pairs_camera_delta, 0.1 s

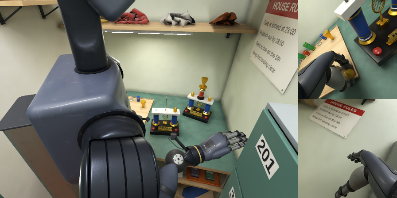R 299 175 570, 82 32 48, 51 -79 -35, 96, tips 15 -12 123, 21 106 124, 4 106 125, -13 107 122, -28 104 102. L -70 206 1094, 1 83 55, -22 54 -81, 33, tips 15 -23 124, 23 -71 125, 7 -71 126, -10 -40 66, -21 -39 60. Base. Camera 1602, -1 -83 -55

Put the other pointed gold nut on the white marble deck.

R: position x=+0 y=+0 z=+0 thumb thumb_x=+0 thumb_y=+0 thumb_z=+0 index index_x=+0 index_y=+0 index_z=+0 middle middle_x=+0 middle_y=+0 middle_z=+0 ring ring_x=+0 ring_y=+0 ring_z=+0 little little_x=+0 little_y=+0 little_z=+0 | L: position x=+0 y=+0 z=-1 grip=-1 thumb thumb_x=+0 thumb_y=-1 thumb_z=+1 index index_x=+0 index_y=+1 index_z=+0 middle middle_x=+0 middle_y=+2 middle_z=+0 ring ring_x=+0 ring_y=+0 ring_z=+0 little little_x=+0 little_y=+0 little_z=-1 | base forward=+0 left=+0 turn_left=+0.0
